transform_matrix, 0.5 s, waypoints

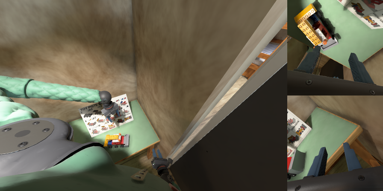R 368 43 74, 74 55 -39, 37 -81 -45, 35. L 398 413 261, -5 -18 -98, 96 -30 0, 60. Base. Head 25 45. Camera 129 39 915, 64 30 -71, 42 -91 0
right matrix: 0.563 0.366 0.740 0.368 -0.191 -0.814 0.548 0.043 0.804 -0.451 -0.389 0.074; gripper: 0.035
left matrix: 0.291 0.955 -0.052 0.398 0.939 -0.295 -0.176 0.413 -0.183 0.002 -0.983 0.261; gripper: 0.060
base: 0.000 0.000 0.000
head: 0.437 0.786

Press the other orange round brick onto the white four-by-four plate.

done
